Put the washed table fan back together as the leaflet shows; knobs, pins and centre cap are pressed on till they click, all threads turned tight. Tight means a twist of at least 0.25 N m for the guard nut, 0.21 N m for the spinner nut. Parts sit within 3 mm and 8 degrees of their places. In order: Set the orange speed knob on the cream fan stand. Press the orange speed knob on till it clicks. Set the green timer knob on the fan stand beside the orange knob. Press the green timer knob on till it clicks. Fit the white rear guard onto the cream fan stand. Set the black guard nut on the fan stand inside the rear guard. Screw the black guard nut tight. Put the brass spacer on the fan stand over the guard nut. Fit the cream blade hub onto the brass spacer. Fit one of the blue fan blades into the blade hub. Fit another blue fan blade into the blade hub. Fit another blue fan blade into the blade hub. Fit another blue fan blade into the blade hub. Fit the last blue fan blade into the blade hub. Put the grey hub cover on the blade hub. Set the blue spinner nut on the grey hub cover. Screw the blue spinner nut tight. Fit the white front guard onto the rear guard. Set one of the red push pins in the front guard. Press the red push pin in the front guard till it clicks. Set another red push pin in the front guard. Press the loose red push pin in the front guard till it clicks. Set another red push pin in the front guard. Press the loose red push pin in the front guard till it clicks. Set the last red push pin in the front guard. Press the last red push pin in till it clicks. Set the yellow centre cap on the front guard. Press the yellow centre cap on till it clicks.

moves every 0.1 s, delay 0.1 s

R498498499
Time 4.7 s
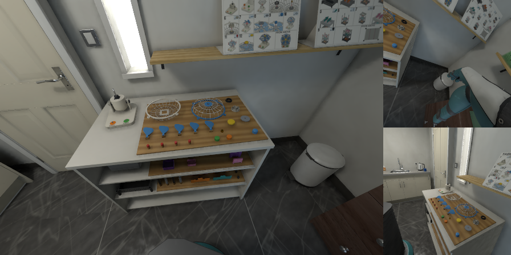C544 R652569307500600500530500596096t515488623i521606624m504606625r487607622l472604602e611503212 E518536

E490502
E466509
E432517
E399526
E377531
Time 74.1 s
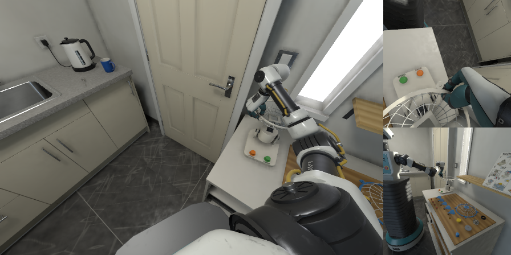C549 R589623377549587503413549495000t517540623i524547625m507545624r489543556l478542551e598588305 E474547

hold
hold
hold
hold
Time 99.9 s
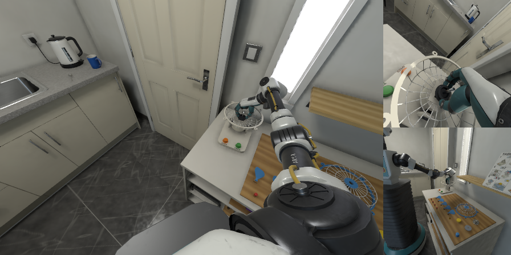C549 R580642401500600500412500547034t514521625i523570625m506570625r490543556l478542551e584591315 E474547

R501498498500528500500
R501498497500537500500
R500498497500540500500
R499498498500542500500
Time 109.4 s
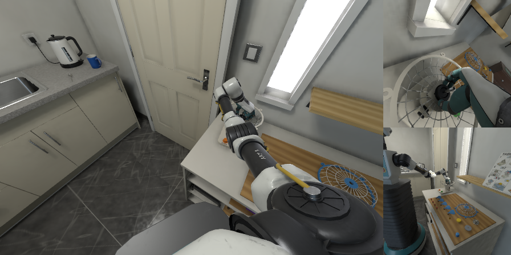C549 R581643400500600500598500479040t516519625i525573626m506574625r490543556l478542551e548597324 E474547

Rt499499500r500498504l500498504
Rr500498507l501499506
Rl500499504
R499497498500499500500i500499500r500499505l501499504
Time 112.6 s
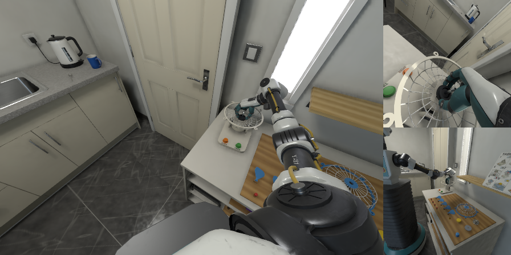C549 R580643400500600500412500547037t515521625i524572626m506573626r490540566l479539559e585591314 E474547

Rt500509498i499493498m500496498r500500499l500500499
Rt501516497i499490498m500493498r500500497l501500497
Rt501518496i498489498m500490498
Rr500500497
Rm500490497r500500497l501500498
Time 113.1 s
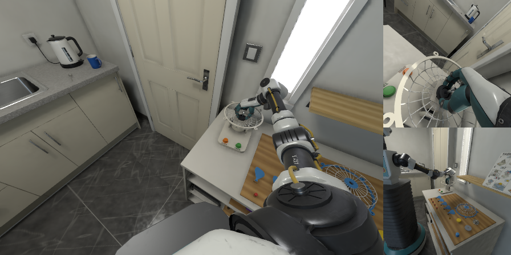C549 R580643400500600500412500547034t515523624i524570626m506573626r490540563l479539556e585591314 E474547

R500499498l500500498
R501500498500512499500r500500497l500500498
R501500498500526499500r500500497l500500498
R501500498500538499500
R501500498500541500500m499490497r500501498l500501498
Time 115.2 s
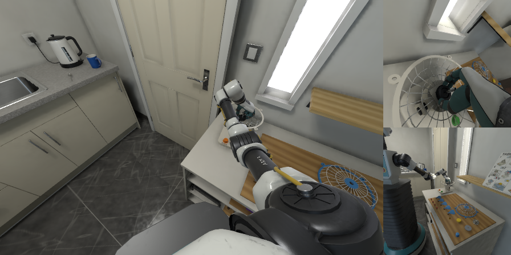C549 R581643400499600501599501488034t517522624i525569625m506572625r490543556l478542551e549598322 E474547

hold
hold
hold
Rt498512498i499494499m500495499
Rt500503500i500499500m500499500
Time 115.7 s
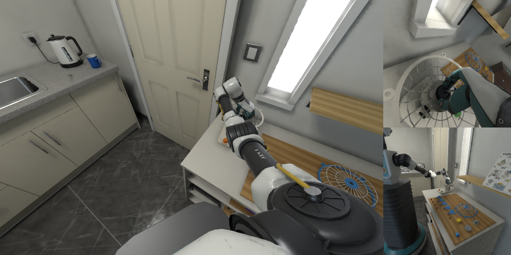C549 R581643400500600500598500479035t516521625i525569626m507572625r490543556l478542551e548596324 E474547

R499499495t500499500i500502500m500502500
Rt500497500i500504500m500504500
Rt499495500i500508500m500507500r500499501l500500501
Rt498495499i499508499m500504500r500498504l500498504
Rt498497500i499504500r500499503l500499503
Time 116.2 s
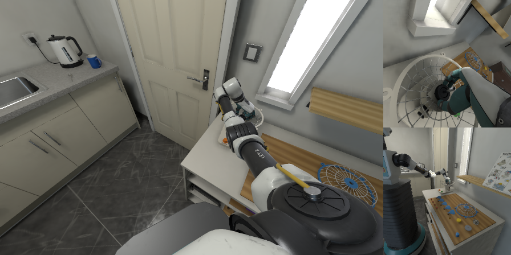C549 R581643400500600500598500479045t517517625i525576626m507577625r490543556l478542551e548596324 E474547

Rt499500500r500498506l500499504
Ri500499500r500499504
Rr500500504l501498504
R500497498500496500500r500500502
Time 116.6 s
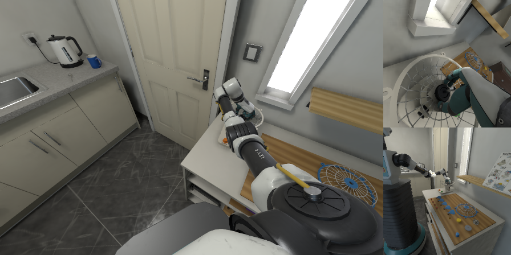C549 R581643400499600500598500479048t515515625i524578626m507578625r490541562l478541555e548596324 E474547

R500497498500484500500r500500502l501499503
R500497498500471500500r500500502
R500498498500462500500r500500502
R500498498501453500500
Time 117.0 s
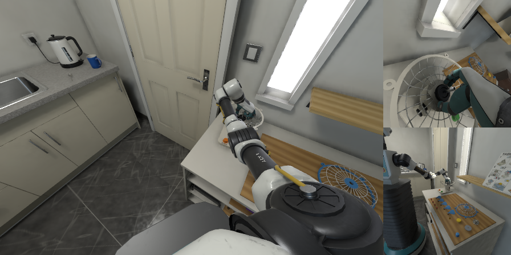C549 R581643400499600499600501502047t515516625i524577625m507578625r490541565l479539559e554605317 E474547

R500498498501445500500r500499501
R499498499500438500500
R499497499500436500500
R498497499500436500500
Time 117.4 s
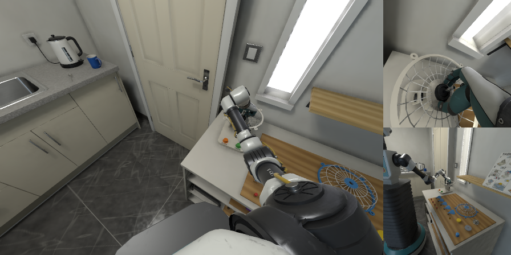C549 R581643400500600499574500567047t515516625i524577625m507578625r490540566l479539559e574612303 E474547

R498497499500437501500
R498497499500442501500
R499497499501447501500
R499498500501452501500
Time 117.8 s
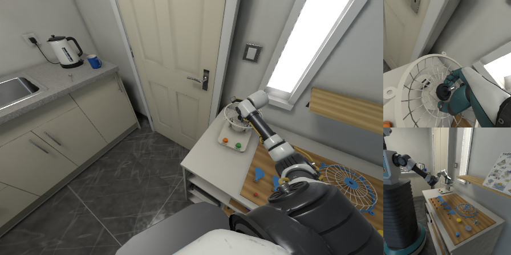C548 R580643400501600499514501599047t515516625i524577625m507578625r490540566l479539559e591605297 E474547

R501498500500455501500
R501498500500457501500m499499500
R501497500500458501500
R500497500500458501500
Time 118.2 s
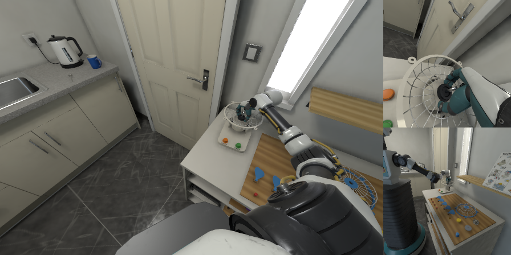C548 R580643400501600499450501587047t515516625i524578625m506578625r490540566l479539559e597595301 E474547

R500498499500458500500
R499498499500462500500
R497498498500474500500
hold
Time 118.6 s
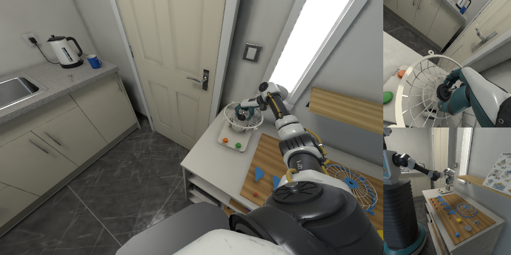C549 R581643400500600500414500552047t515516625i524578625m506577625r490540566l479539559e585592313 E474547

R499498497
Rt500505500i500495500m500495500
hold
Rt500505500i500495500m500495500
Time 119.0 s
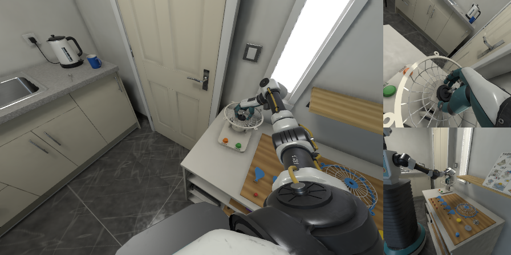C549 R580643400500600500411500547045t515517625i524577626m506576625r490540566l479539559e585591314 E474547

Rt500505500i500495500m501500500
Rt499504500i500495500
Rt499500500i500499500m500498500
Rt500507498i499497499m500494498r500500499
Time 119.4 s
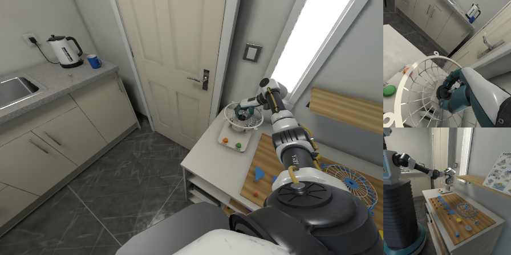C549 R580643400500600500412501547036t515522625i524572626m506574626r490540566l479539559e585591314 E474547

Rt501512497i499494498m499492497r500500497l500500497
Rm500493498l501500497
R500498498t501512498i499493499m500492499r500500497
R500498498501503500500r500500497l501501498
R500499498501516500500m500492498r500500497l501500498
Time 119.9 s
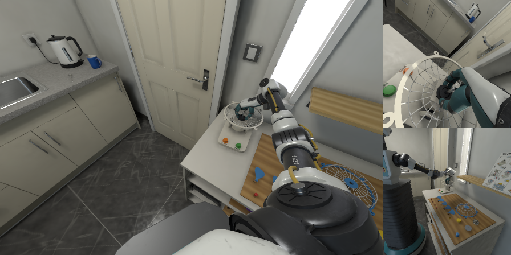C549 R580643400500600500412500547034t515523624i524571625m506573626r490540562l479539556e585592313 E474547

R501499498500530500500t501514497i499493498r500500497l500500498
R500499498500539500500t501516496i499491498m499491497r500500497l500500498
R500500498500542500500m499490497l500500498
R499499498500542500500r500501497l500501498
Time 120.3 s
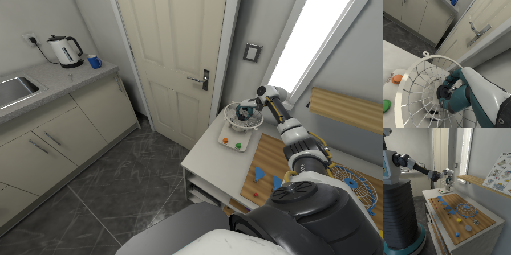C548 R581643400501600500434501575034t516524624i524571625m506573626r491540559l479539554e593594305 E474547

R499499498500543500500
R500499498500545500500
R500499498501547500500i498490498m500489497r499501499l500501499
R500499498500550500500
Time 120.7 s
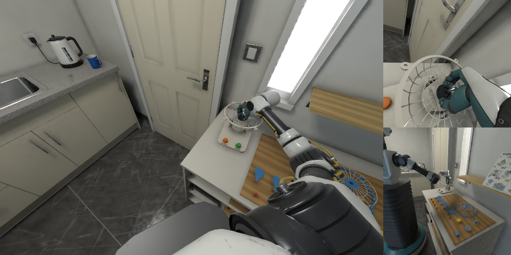C549 R580643400500600500483500599033t516524624i525571625m506573626r491541557l479540552e597598297 E474547

R501499498500556500500
R501499498500562500500r500502499l500501499
R501499497500565499500
R501499497499565499500
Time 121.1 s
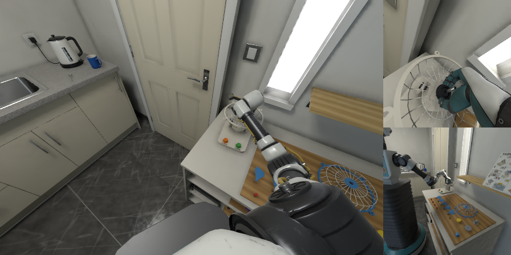C549 R581643400499600501561500579033t518524624i525571626m506572626r490543556l478542551e577612301 E474547

R501499497499564500500
R500499497499561500500
R500499496499553499500t497516496m500492497
R500499496499545499500
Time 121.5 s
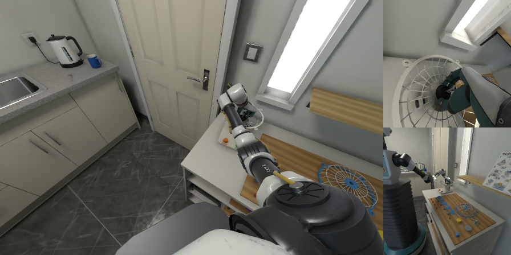C549 R581643400499600501599501515033t518522624i524570625m506571625r490543556l478542550e556607315 E474547

R500499496499539500500
R500499495499525500500
R500499495499512500500
hold
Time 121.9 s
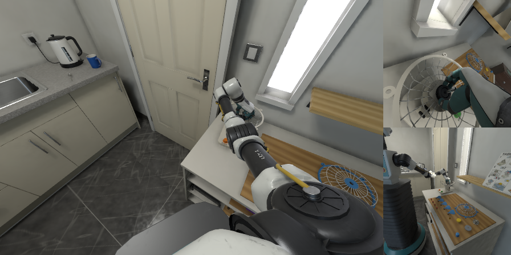C549 R581643400500600500598500480033t517522624i524570625m506571625r490543556l478542550e549597323 E474547

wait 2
Rt499509498i499496499m500497499
Rt499500500i500499500m500499500
R500498495t500498500i500502500m500502500
Rt500496500i500504500m500505500
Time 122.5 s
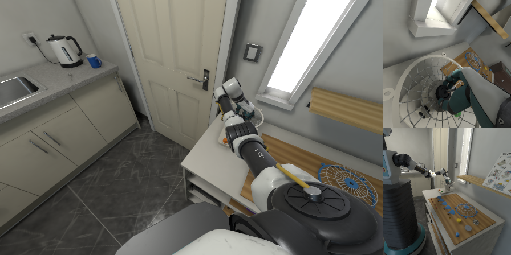C549 R581643400500600500598500479036t517520624i525571626m506571625r490543556l478542550e548596324 E474547

Rt499496500i499507500m500506500r500499502l500499501
Rt498496500r500497503l501498505
Rt498498500i499503500r500498506l500498504
Rt499500500r500499504l501498506
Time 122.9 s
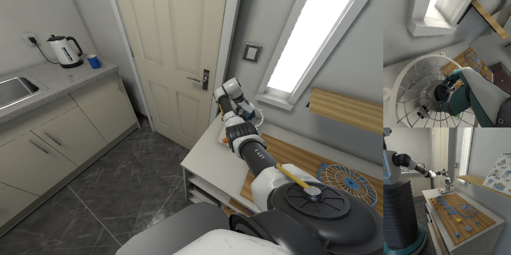C549 R581643400500600499598500479047t516516624i524578626m506577625r490540559l478540554e548596324 E474547

R499498499m501500500
Rr500500502l501500504
R499497498501493500500r500500502l500500502
R499497498500479500500r500500502
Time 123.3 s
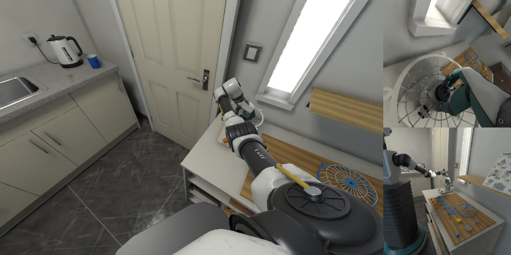C549 R581643400500600500598500481046t515516624i524578626m507577625r490540563l479539559e548597323 E474547

R500498498500468500500r500500502l500500501
R500498498500460500500r500500502
R500498498500451500500r500500502
R500498498500442500500
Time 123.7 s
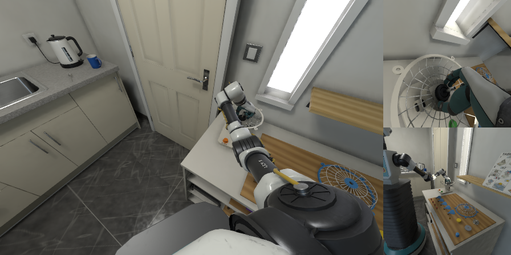C549 R581643400500600499596500529046t515516624i524578626m507577625r490540565l478539560e559609312 E474547

R499498499500437500500
R499497499501436500500
R499497499501436501500
R499497499500437501500
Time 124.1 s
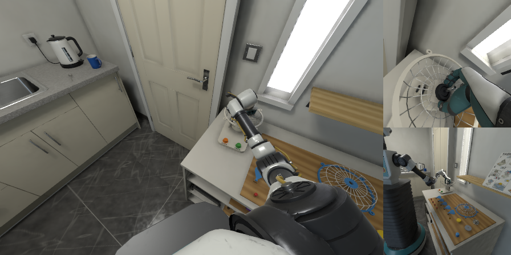C548 R581643400501600499545500589046t515516624i524578626m507577625r490540566l478539560e582610299 E474547

R498497499500443501500
R499497499500449501500
R499498500500453501500
R500498500500456501500
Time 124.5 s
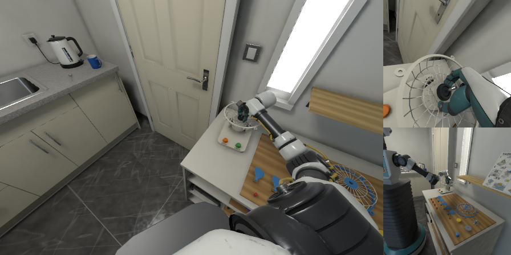C548 R580643399501600499485501599046t515516624i524578626m507577625r490540566l479539560e595601296 E474547

R501498500500458501500
R501497499500458501500
R500497499500458500500
R499498499501459500500
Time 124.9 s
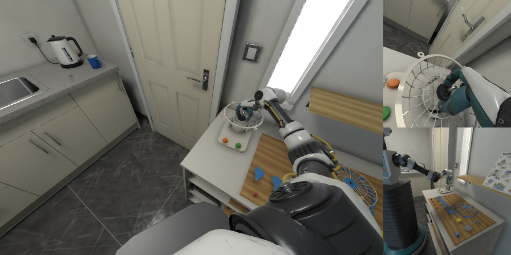C548 R581643400500600499436501577046t515516624i524578626m507577625r490540566l479539560e596595302 E474547

R498498499501465500500
R498498498500479501500
R498498498500491500500
hold
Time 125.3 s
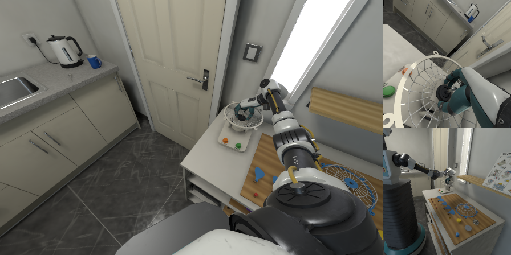C549 R580643400500600500412500547046t515516624i524578626m507577625r490540566l478539560e585591313 E474547

Rt500505500i500495500m500495500
hold
Rt500505500i500494500m500495500
Rt499504500i500494500m499500500
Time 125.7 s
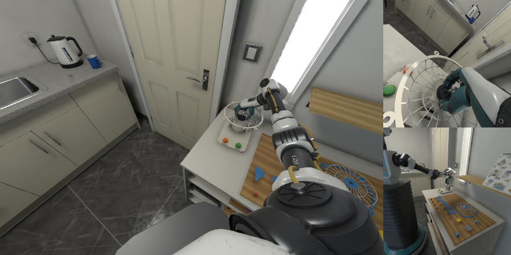C549 R580643400500600500411500546038t516520624i524573626m507574625r490540566l479539560e585591314 E474547

Rt499504500i500494500m500501500
Rt500502500i500498500m500498500
Rt501508498i499496499m500495499r500500499l500500499
Rt501512497i499494498m500493498r500500497l501500497
Ri499493498
Rt500512497i499491498m500493498r500500497l501501497
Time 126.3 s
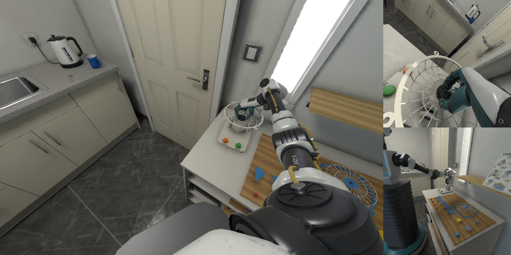C549 R580643400500600500411500547034t516523624i524571626m506573625r490540564l479539558e585591314 E474547

R500499498500507500500r500500497l501500497
R501499498500521499500t500513497m500492498l500500498
R501499498500533499500t501514497r500500497l500500498
R500499497500540500500t501517496i499490498m499491498l500500498
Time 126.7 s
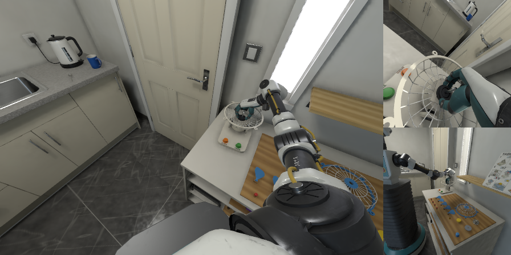C549 R581643400501600500420500559034t515523624i524570625m507572625r490540561l479539555e591594307 E474547

R500500497500542500500r500501497l500501498
R500500498500543500500m499490497l500501498
R500499498500543500500
R500499498500545500500r499501498l500501499
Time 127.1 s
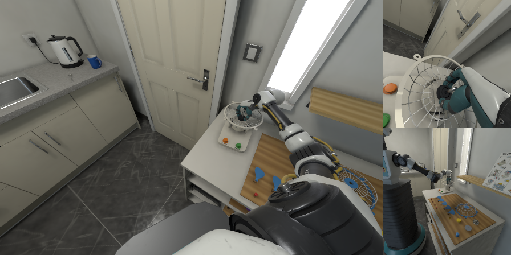C548 R580643400500600500455500589033t515524624i524571626m507573625r490541558l479540553e597596299 E474547

R500499498500547500500
R501500498500552499500
R501500497499558499500r500502499l500501499
R501499497499563500500
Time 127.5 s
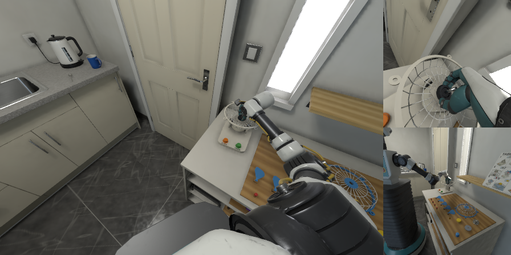C549 R580643400500600500520500598033t516524624i525571626m506573625r490542556l478541552e588608297 E474547

R501500497499565500500
R501500497499565499500
R501500496499565499500
R500499496499560499500
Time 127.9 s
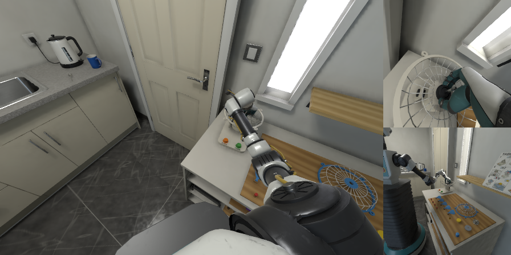C549 R581644400499600501585500553033t517523624i525570626m506572625r490543556l478542551e563611309 E474547

R500499495499550500500
R500499496499543500500
R500499495499535500500
R500499495499522500500t498518496m500493498
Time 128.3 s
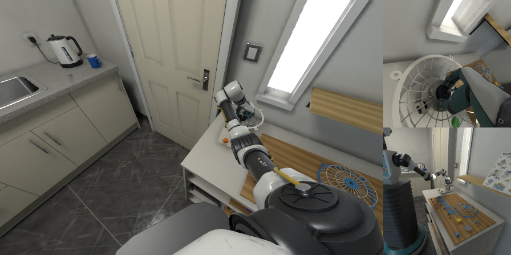C549 R581644400499600501600501492033t517522624i524569625m506571625r490543556l478542551e550599322 E474547

hold
hold
hold
Rt499511498i499495499m500496499
Rt500502500i500499500m500499500
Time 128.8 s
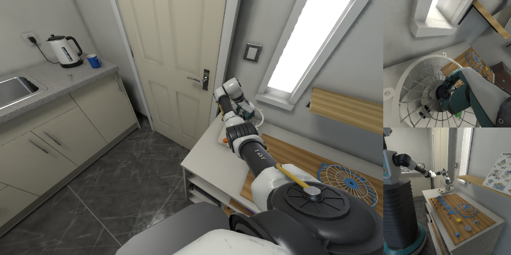C549 R581644400500600501598501479034t517521624i525570626m507571625r490543556l478542551e548596323 E474547

Rt500498500i500502500m500502500
Rt500497500i500504500m500504500
Rt499495500i499508500m500506500r500499501l500499501
Rt498496500i499508500r500499502l501497503
Rt497497500i499505500r500498506l501497504
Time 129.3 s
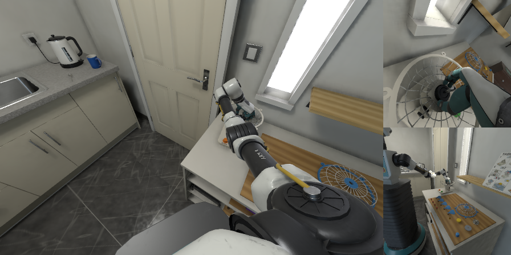C549 R581644400500600500598500479046t517516625i524577626m507576625r490542557l478541552e548597324 E474547

R499497499t498500500i500501500r500499504l501499505
Ri500499500r500499506l500500504
Rr500499505l500500502
R499497498500495500500t500501500l500500502
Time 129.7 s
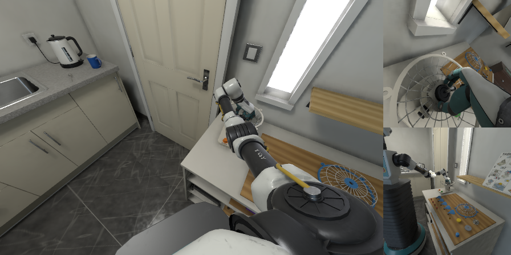C549 R581644400499600500598501479047t515516625i524578626m507577625r490541564l478539557e548596324 E474547

R499497498500483500500
R500498498500470499500r500500501l500500502
R500498498500462500500
R500498498500452500500l501500501
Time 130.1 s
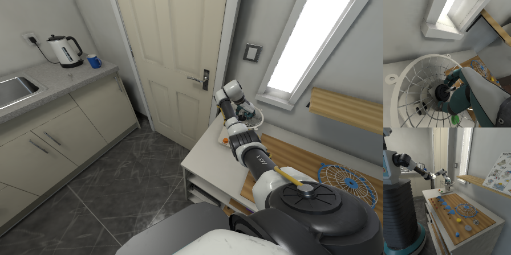C549 R581644400500600499599500510046t515516625i524578626m507577625r490540566l478539559e555606316 E474547

R500497499500444500500
R499498498500438500500
R499498499500436500500
R499498498500435501500
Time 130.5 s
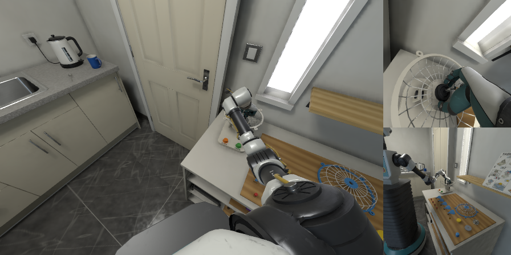C549 R581644400501600499566500575046t515516625i524578626m507577625r490540566l479539559e575612302 E474547

R499497499501437501500
R498497499501442501500
R499497499501448501500
R499498500500452501500
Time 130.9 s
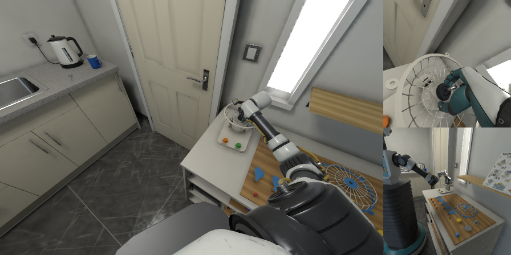C548 R580644400501600500503500600046t515516625i524578626m507577625r490540566l479539559e591605296 E474547

R500498500500456501500
R500498500500457501500
R501497499500458500500
R501497500500458500500
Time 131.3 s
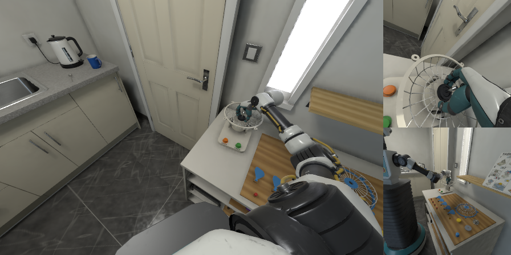C548 R580644400501600500449501586047t515516625i524578626m507578625r490540566l479539559e597596299 E474547

R500498499500459500500
R498498499500463501500
R497498498500475501500
hold
